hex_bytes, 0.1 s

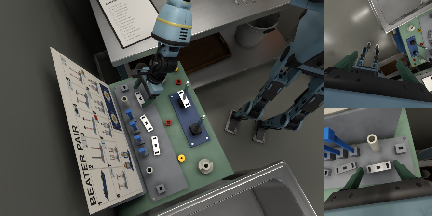R -102 802 344, -49 84 -24, -43 0 90, 87. L 484 373 103, 0 100 0, -94 0 34, 110. Base. Camera 1629, -1 94 34, 100 1 0

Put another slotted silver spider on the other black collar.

7D780083F800800800365800800800800800800000800800800
